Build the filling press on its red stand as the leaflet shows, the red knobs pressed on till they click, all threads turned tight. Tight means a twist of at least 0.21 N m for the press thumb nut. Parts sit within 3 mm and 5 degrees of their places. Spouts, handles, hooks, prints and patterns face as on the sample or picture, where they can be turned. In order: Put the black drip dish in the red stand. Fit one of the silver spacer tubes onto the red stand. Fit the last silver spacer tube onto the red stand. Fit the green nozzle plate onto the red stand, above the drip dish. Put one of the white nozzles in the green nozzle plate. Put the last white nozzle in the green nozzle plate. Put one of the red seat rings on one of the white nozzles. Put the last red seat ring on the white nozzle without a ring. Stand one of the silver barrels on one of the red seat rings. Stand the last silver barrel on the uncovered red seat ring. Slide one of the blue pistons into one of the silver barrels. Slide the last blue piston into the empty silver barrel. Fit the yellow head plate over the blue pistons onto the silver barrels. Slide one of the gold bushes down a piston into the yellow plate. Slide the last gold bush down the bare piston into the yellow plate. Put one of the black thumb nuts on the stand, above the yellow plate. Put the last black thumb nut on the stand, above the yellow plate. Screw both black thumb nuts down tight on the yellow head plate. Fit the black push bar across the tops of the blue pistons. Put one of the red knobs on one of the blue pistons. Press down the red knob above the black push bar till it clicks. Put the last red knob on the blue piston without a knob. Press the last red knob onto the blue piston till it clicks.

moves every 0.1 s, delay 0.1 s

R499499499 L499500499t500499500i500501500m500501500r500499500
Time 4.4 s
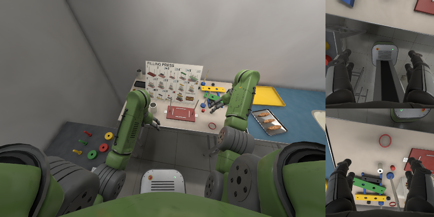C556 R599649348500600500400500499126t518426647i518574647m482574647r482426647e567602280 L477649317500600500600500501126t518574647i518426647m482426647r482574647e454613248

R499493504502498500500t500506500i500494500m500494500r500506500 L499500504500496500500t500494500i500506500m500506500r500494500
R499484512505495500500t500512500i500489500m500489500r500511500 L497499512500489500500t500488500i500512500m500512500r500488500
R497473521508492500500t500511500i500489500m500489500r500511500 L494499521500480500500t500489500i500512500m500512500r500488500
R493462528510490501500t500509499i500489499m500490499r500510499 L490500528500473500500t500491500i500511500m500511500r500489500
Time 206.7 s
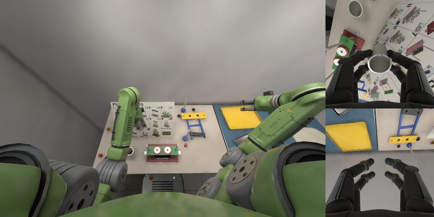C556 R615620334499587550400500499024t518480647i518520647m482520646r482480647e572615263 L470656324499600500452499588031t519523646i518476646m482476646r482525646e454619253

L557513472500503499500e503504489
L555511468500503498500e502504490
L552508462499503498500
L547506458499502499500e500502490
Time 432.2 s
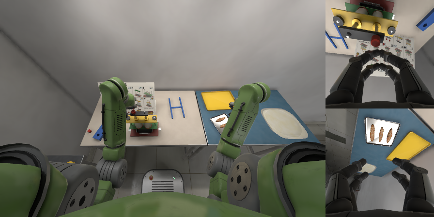C556 R615634335543587525449500586059t519462646i518537646m482538646r482463646e559619260 L448630344491591541402500480000t518505647i518494647m482494646r482505646e452620258

L441512511501486500500t500520500i500481500m500481501r500519501
L439518507501486500500t500519500i500480500m500481501r500519501
L439523504501486501500i500485501
L440526501501487501500
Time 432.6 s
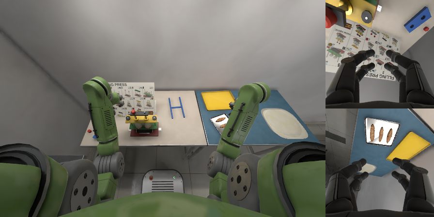C556 R615633335543587525449500586059t519462646i518537646m482538646r482463646e559619260 L422637348483591538408500460032t518525646i518477646m482477646r482523646e447624262

L442528499501487501500t500501500e489509502
L443529497501486501500
L444532495501486501500
L446534493501486500500
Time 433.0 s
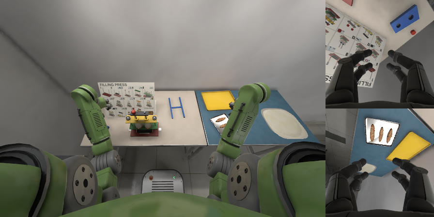C556 R615634335543587525449500586059t519462646i518537646m482538646r482463646e559619260 L397650348476590535418500443035t518526646i518474647m482475646r482526646e442628263

L447536492500485500500
L448537491500484501500
L450539489501484501500
L452540487501484501500
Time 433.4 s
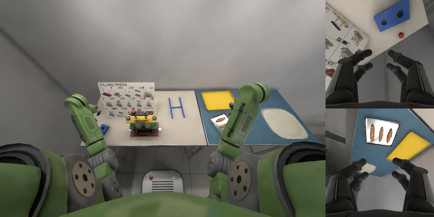C556 R615634335543587525449500586059t519462646i518537646m482538646r482463646e559619260 L375667344469591528433501426035t518526646i518474647m482474646r482526646e436632265

L455542486500483501500
L458544485500482501500
L466541486501484501500
L475537487501486501500
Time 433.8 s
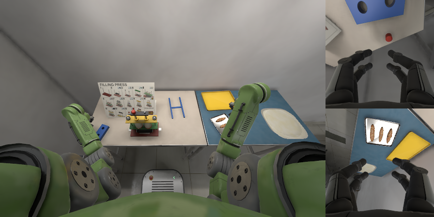C556 R615633335543587525449500586059t519462646i518537646m482538646r482463646e559619260 L356685338463591520454500411035t518526646i518474647m482474646r482526646e430634267

L485530490500489501500
L493522494500493501500
L498512497
hold
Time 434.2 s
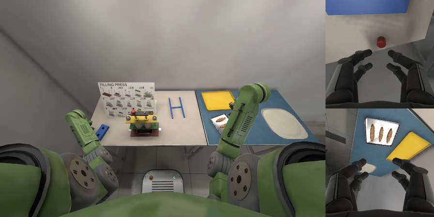C556 R615633334543587525449500586059t519462646i518537646m482538646r482463646e559619259 L351695335460590515464500407035t518526646i518474647m482474646r482526646e429635268

hold
hold
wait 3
L502499500
hold
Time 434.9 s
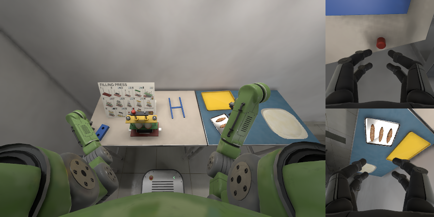C556 R615633335543587525449500586059t519462646i518537646m482538646r482463646e559619260 L352695335460590516464500407035t518526646i518474647m482474646r482526646e429635268

L501499499
hold
hold
L501506497500499499500
L501513495500498499500
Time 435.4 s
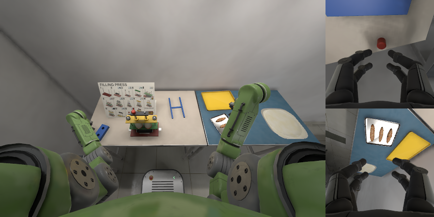C556 R615634335543587525449500586059t519462646i518537646m482538646r482463646e559619260 L352696335460591515464500407035t518526646i518474647m482474646r482526646e429635268

L501515496
L500513498
L500508499
L500502499
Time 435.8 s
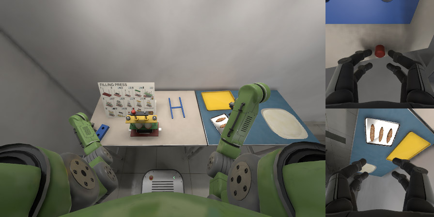C556 R615633335543587525449500586059t519462646i518537646m482538646r482463646e559619260 L352702334461591515465500406035t518526646i518474647m482474646r482526646e429636268

hold
hold
Lt500498500i500503500m500502500r500498500
Lt500492500i500509500m500508500r500492500
Lt500489500i500511500m500511500r500489500
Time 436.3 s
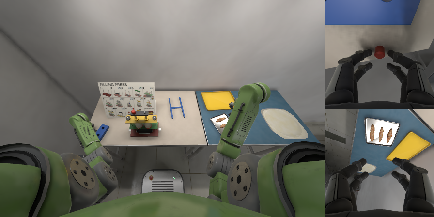C556 R615634335543587525449500586059t519462646i518537646m482538646r482463646e559619260 L352702334461591515465500406030t518523646i518477647m482477646r482524646e429636268

Lt500497499i500506498m500505499r500495499
Lt500501500i500501499m500501500r500499500
Lt500501500m500503500r500497500
Lt500494499i500506499m500506499r500494499
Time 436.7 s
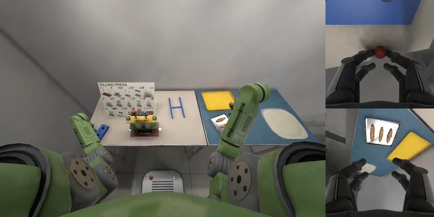C556 R615634335543587525449500586059t519462646i518537646m482538646r482463646e559619260 L352702334461591515465500406023t518520646i518482646m482482646r482518646e429636268

Lt500490497i500514496m500512496r500488496
Lt500487496i500518494m500515494r500485494
Li500518493m500511495r500489495
Lm500507497r500493497
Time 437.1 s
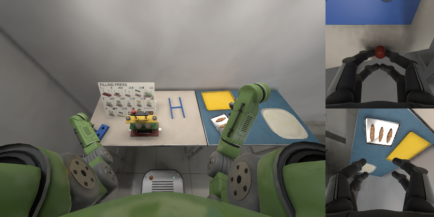C556 R615633335543587525449500586059t519462646i518537646m482538646r482463646e559619260 L352702334461591515465500406018t518518646i518483646m482494643r482506643e429636268

Lt500488496
hold
L501497499500501500500
L505488500500503500500
L510477503500506500500
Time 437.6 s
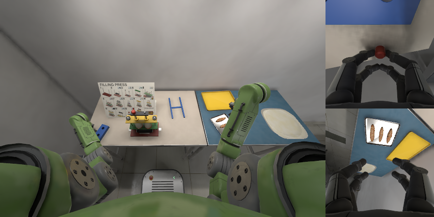C556 R615633335543587525449500586059t519462646i518537646m482538646r482463646e559619259 L352701334461591515464500407018t518518647i518483646m482494642r482506643e429636267

L524469508500511500500
L538467513500514500500
L546466515500515500500
L549467516500516500500
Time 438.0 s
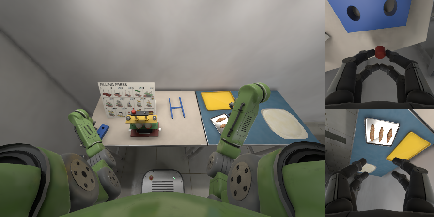C556 R615633335543587525449500586059t519462646i518537646m482538646r482463646e559619260 L364689339464591522449500414018t518518647i518483646m482494642r482506643e436636264

L550468516500516499500
L551469515500516499500
L551469514500516499500
L551469513500516499500
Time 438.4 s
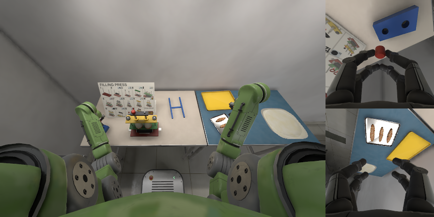C556 R615634335543587525449500586059t519462646i518537646m482538646r482463646e559619260 L386675346469591530430500428018t518518647i518483646m482494642r482506643e442635261

L552469512500516499500
L553470511500516499500
L553470510500517500500
L554470508500518500500
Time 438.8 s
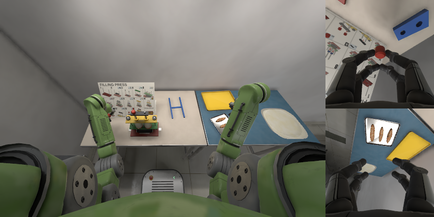C556 R615634335543587525449500586059t519462646i518537646m482538646r482463646e559619260 L409661351477590536415500447018t518518647i518483646m482494642r482506643e446633261

L554470506499519499500
L554470504499520499500
L554470502500520499500
L554471500500521499500
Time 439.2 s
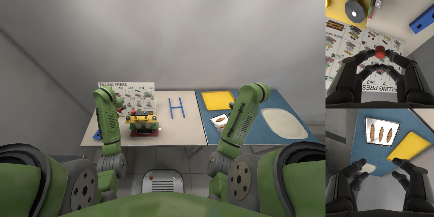C556 R615634335543587525449500586059t519462646i518537646m482538646r482463646e559619260 L432648354488591540404499473018t518518647i518483646m482494642r482506643e450629262

L554472496500523499500
L554473492500525499500
L554475486500526499500
L551478482500527499500
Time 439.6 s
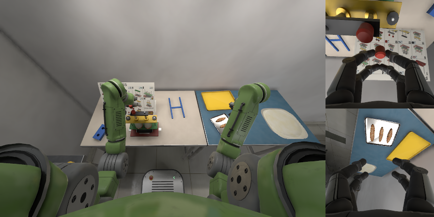C556 R615634335543587525449500586059t519462646i518537646m482538646r482463646e559619260 L456637352503591542400500507018t518518647i518483646m482494642r482506643e453624262

L542485479499526500500
L533492478499524500500
Re500501500 L521500482500518499500e500493486
L511505487500512499500
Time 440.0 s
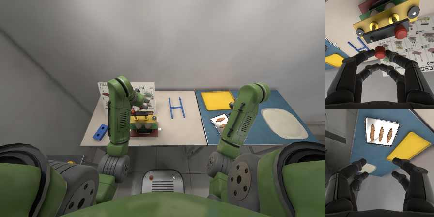C556 R615634335543587525449500586059t519462646i518537646m482538646r482463646e559620260 L474631344517591538409499542018t518518647i518483646m482494642r482506643e454621258

L505505493500506499500
hold
hold
hold
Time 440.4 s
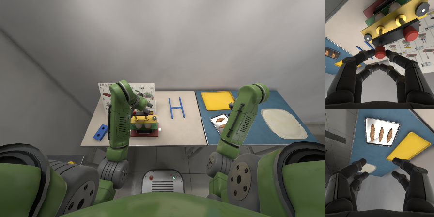C556 R615635335543587525449500586059t519462646i518537646m482538646r482463646e559621260 L476634341521591537413500549018t518518647i518483646m482494642r482506643e454622256

hold
hold
L499499498
L498499498
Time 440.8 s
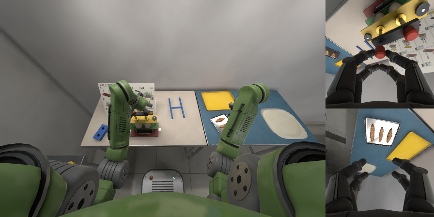C556 R615634335543587525449500586059t519462646i518537646m482538646r482463646e559620260 L476634341521591537413500549018t518518647i518483646m482494642r482506643e454622256

hold
hold
hold
L500504497500500502500
L500508496501500504500
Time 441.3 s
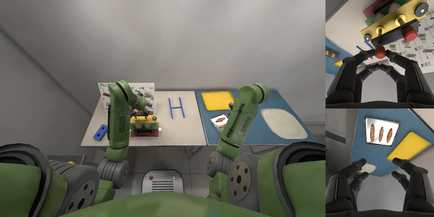C556 R615635335543587525449500586059t519462646i518537646m482538646r482463646e559620260 L475634341520591537413500549018t518518647i518483646m482494642r482506643e454622255

hold
hold
L499500499
hold
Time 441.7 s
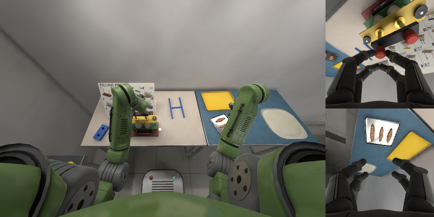C556 R615634335543587525449500586059t519462646i518537646m482538646r482463646e559620260 L475636341518591538413497549018t518518647i518483646m482494642r482506643e454623255

hold
L500500500501500500500
L500502501
L500503500
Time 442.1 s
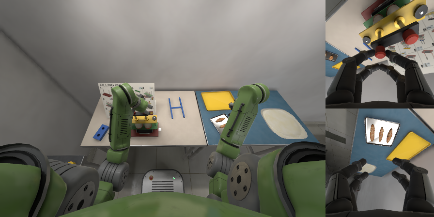C556 R615635335543587525449500586059t519462646i518537646m482538646r482463646e559620260 L476636341518591538413496549018t518518647i518483646m482494642r482506643e454623254

L500504499
L499506499
L499506499
L499504499
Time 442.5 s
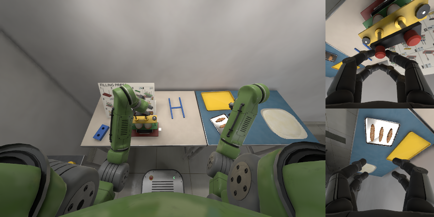C556 R615634335543587525449500586059t519462646i518537646m482538646r482463646e559620260 L475639341518591538413496549018t518518647i518483646m482494642r482506643e454625254

hold
hold
L499500499
hold
hold
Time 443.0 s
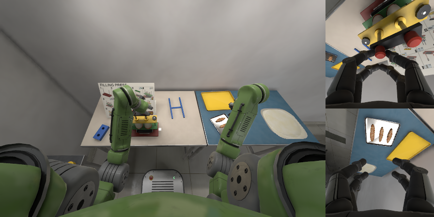C556 R615635335543587525449500586059t519462646i518537646m482538646r482463646e559621260 L475639341518591538413496549018t518518647i518483646m482494642r482506643e454625254

hold
L499499499
hold
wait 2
Li500517494m500505498r500495498
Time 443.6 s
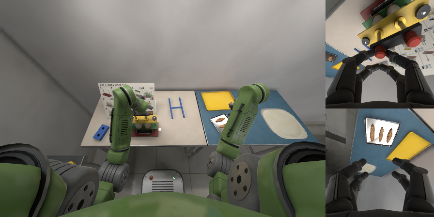C556 R615634335543587525449500586059t519462646i518537646m482538646r482463646e559620260 L475639341518591538413496549018t518518647i518483646m482494642r482506643e454624254

Lt500494498i500508497m500502499r500498499
Lt500501500i500500501m500499500r500501500
Li500499500m500498500r500502500
Lt500502500i500499500m500498500r500502500
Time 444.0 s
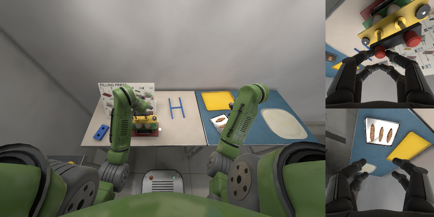C556 R615634335543587525449500586059t519462646i518537646m482538646r482463646e559620260 L475639341518591538413496549021t518519647i518482647m482493643r482507643e454624254

Lt500502500i500498499m500498500r500502500
L500500499t500503499i500497499m500497500r500503500
Lt500505500i500494500m500489502r500511502
Lt500503500m500488503r500512503
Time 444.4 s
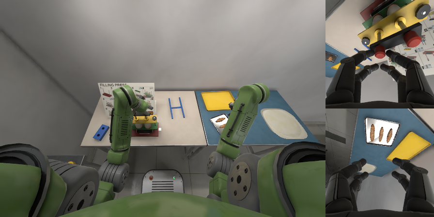C556 R615635335543587525449500586059t519462646i518537646m482538646r482463646e559620260 L475639341518591538413496549028t518523646i518479646m482489643r482511643e454625254

Li500497500m500489503r500511503
Li500499500m500493502r500507502
hold
hold
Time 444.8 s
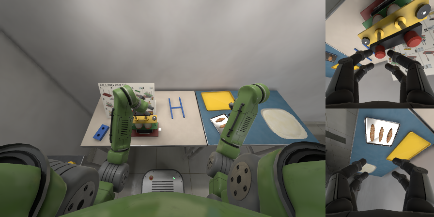C556 R615634335543587525449500586059t519462646i518537646m482538646r482463646e559620260 L475639341518591538413496549032t518524647i518476646m482478646r482522646e454625254

L499494498499500498500
L498488498499500497500
L498486499499500498500
L499487499t500497500i500502501m500502501r500498501
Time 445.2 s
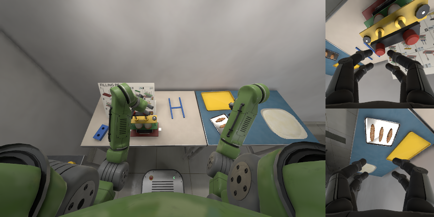C556 R615634335543587525449500586059t519462646i518537646m482538646r482463646e559620260 L475635341520591537413500549032t518524647i518476646m482477646r482523646e454623255

L500490499t500495500i500504501m500504501r500496501
L500494499t500495500i500505500r500495500
Lt500495500i500506500m500506500r500494500
Lt500495500i500506500m500506500r500494500
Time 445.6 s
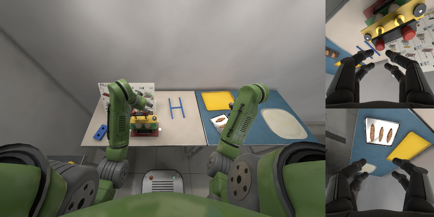C556 R615634335543587525449500586059t519462646i518537646m482538646r482463646e559620260 L475632341520591537413500549022t518519647i518480647m482481647r482519647e454621256

Lt500495500i500505500m500506500r500494500
Lt500495500i500506500m500506500r500494500
Lt500495500i500506500m500506500r500494500
L500500499t500495500i500506500m500506500r500494500
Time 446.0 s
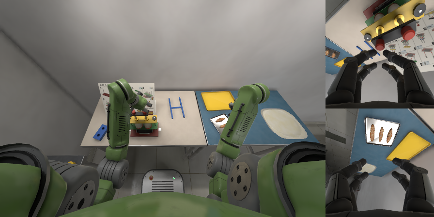C556 R615634335543587525449500586059t519462646i518537646m482538646r482463646e559620260 L475632341520591537413500549009t518512647i518487647m482488647r482512647e454621256

L500502499t500495500i500506500m500506500r500494500
L499503499t500495500i500506500m500506500r500494500
Lt500495500i500506499m500505499
Lt500497499i500505498m500506498r500494498
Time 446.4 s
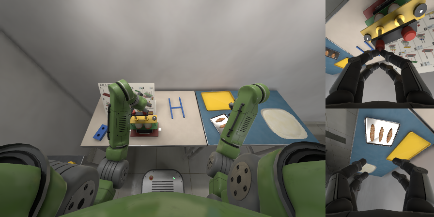C556 R615634335543587525449500586059t519462646i518537646m482538646r482463646e559620260 L475633341520591537413500549000t518507647i518493647m482493648r482507648e454622256

Lt500493497i500511495m500512494r500488494
Lt500496498i500507497m500508496r500492496
Lm500508497r500493497
L500502498
L500504498m500507497
L500506499t500494498i500508497m500510496r500490496
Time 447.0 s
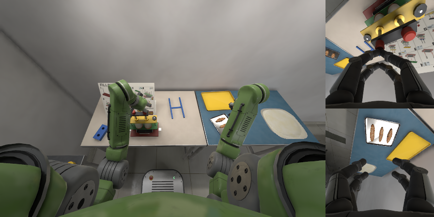C556 R615634335543587525449500586059t519462646i518537646m482538646r482463646e559620260 L475633341520591537413500549000t518506647i518494647m482494647r482506647e454622256

L500508499t500490495i500514493m500516492r500484492
L499511499t500488494i500517491m500519490r500481490
L499513499
L499514500i500517492
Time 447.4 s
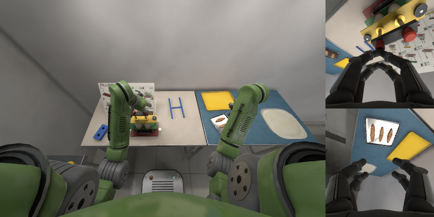C556 R615635335543587525449500586059t519462646i518537646m482538646r482463646e558621261 L475634342520590538413499549000t518506646i518495646m482495647r482505647e454623256

L499516500
L499519499
L499500501500500500500
L499500501499500499500
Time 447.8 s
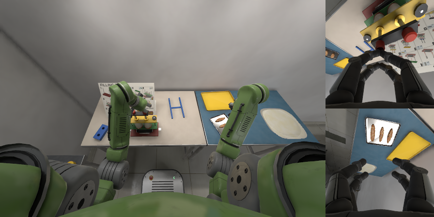C556 R615635335543587526449500586059t519462646i518537646m482538646r482463646e558621261 L475634342519590538413499549000t517506646i518495645m482495647r482505647e453622257

hold
hold
L499501497
hold
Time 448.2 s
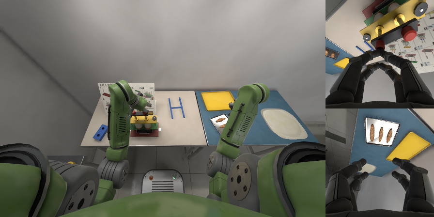C556 R615634335543587525449500586059t519462646i518537646m482538646r482463646e559620260 L475634341520591537413500549000t518506646i518495646m482495647r482505647e454622256

hold
hold
L500496499499501500500i500516492m500518491r500482491
L500491499t501497498i500507496m500508495r500492495
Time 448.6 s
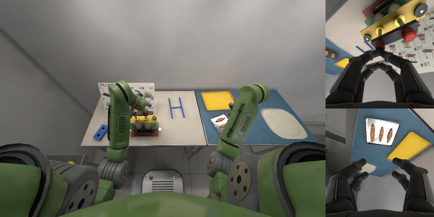C556 R615634335543587525449500586059t519462646i518537646m482538646r482463646e559620260 L475634341520591537413500549000t518506646i518495646m482495647r482505647e454622257

L499487499500500500500t501512500i500489500m500490499r500510499
L499486498t500523501i500477501m500477500r500523500
L500486498t500522500i500476501m500477500r500524500
L500488499
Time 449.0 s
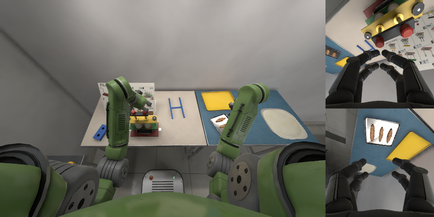C556 R615634335543587525449500586059t519462646i518537646m482538646r482463646e559620260 L475629341520591537413500549023t518521647i518482646m482482647r482518646e454619258

L500490499t500505500m500492500r500508500
L499491499
L499493499
L499494499
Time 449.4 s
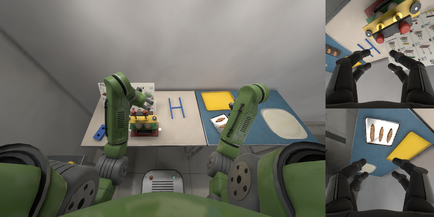C556 R615634335543587525449500586059t519462646i518537646m482538646r482463646e559620260 L475624341520591537413500549044t518530647i518471646m482470647r482530646e454616259

L499496499
L500497499
hold
hold
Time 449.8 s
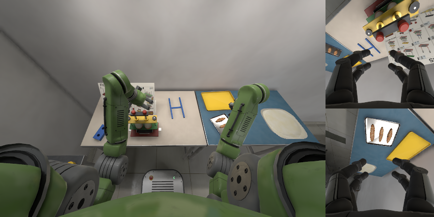C556 R615634335543587525449500586059t519462646i518537646m482538646r482463646e559620260 L475623341520591537413500549044t518530647i518470646m482470647r482530647e454615259

hold
L490492501501498500500t500505500i500494500m500494500r500506500
L479485504501495500500t500508500i500492500m500492500r500508500e497494506
L465485506501493499500e493494509
